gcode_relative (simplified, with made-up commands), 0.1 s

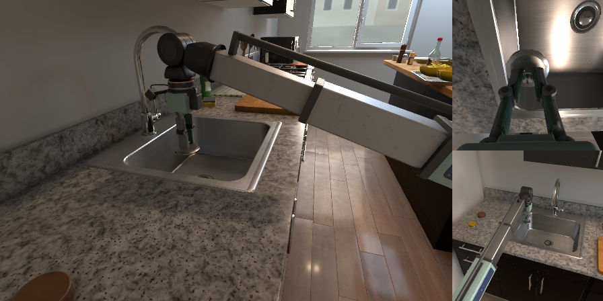R 870 -43 997, 0 0 -100, 1 -100 0, 19. Base. Camera 562 499 1254, 31 -85 -43, -94 -33 -2

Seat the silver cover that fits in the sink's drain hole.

G91 G1 X-0.2 Y-15.8 Z-16.9 A0.0 B0.0 C0.0 S0.0
